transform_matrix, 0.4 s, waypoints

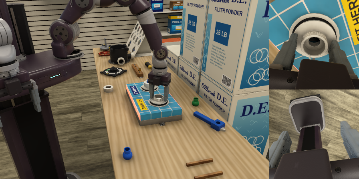R 327 -126 1081, 0 0 -100, 0 -100 0, 94. L 353 466 910, 0 -1 -100, -94 -34 1, 60. Base. Camera 926 -247 1399, -65 62 -44, 70 71 -3
right matrix: 1.000 0.000 -0.002 0.327 0.000 -1.000 -0.002 -0.126 -0.002 0.002 -1.000 1.081; gripper: 0.094
left matrix: 0.340 -0.940 -0.005 0.353 -0.940 -0.340 -0.006 0.466 0.004 0.007 -1.000 0.910; gripper: 0.060
base: 0.000 0.000 0.000

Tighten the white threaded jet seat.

right matrix: 1.000 0.000 -0.002 0.326 0.000 -1.000 -0.002 -0.126 -0.002 0.002 -1.000 1.081
left matrix: 0.953 -0.302 -0.004 0.352 -0.302 -0.953 -0.001 0.466 -0.004 0.003 -1.000 0.910
